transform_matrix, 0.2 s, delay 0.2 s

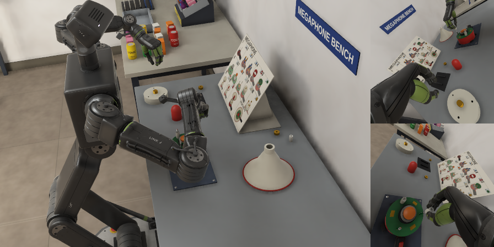R 365 -4 151, 0 0 -100, 44 90 0, 5, tips 15 35 124, 23 55 125, 6 56 125, -10 43 56, -22 41 51. L 271 471 201, 14 -15 -98, -69 69 -21, 19, tips 15 -30 124, 24 -64 125, 7 -64 125, -10 -40 66, -21 -39 59. Base. Camera 166 -1356 1163, 10 80 -59, 98 -18 -8
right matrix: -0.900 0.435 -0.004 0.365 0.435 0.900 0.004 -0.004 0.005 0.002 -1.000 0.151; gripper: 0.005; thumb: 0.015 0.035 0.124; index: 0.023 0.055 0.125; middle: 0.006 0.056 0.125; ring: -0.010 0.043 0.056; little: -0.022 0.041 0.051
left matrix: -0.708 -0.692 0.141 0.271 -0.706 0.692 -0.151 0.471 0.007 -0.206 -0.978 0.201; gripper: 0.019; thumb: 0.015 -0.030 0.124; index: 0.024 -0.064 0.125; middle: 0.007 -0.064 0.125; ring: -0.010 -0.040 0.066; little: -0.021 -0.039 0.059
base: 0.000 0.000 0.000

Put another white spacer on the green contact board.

right matrix: -0.900 0.435 -0.006 0.364 0.435 0.900 0.020 -0.005 0.014 0.016 -1.000 0.148; gripper: 0.000; thumb: 0.017 0.045 0.121; index: 0.022 0.048 0.123; middle: 0.006 0.053 0.124; little: -0.021 0.041 0.051
left matrix: -0.708 -0.692 0.142 0.271 -0.706 0.692 -0.151 0.471 0.006 -0.207 -0.978 0.201; little: -0.021 -0.040 0.059
